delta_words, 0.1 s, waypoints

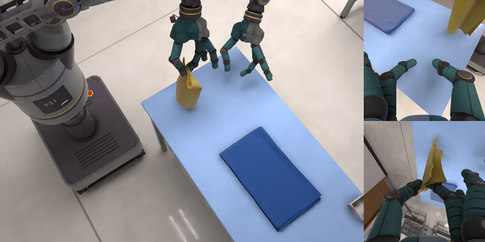R -38 1280 755, -8 88 -46, 79 34 51, 1, tips 0 -18 233, 37 125 233, 0 11 234, -37 124 232. L 194 1503 877, -27 69 -67, -93 -1 38, 49, tips 0 40 231, 37 -164 206, 0 -38 234, -37 -161 209. Camera 2396, -4 93 37, 100 5 0

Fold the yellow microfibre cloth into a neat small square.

R up 1 away 1 tipaway 0 close 1t500517493i500500500m500479491r500499500 L right 1 down 1 away 1 tipaway 0 open 1t500500500i500500500m500500500r500496496
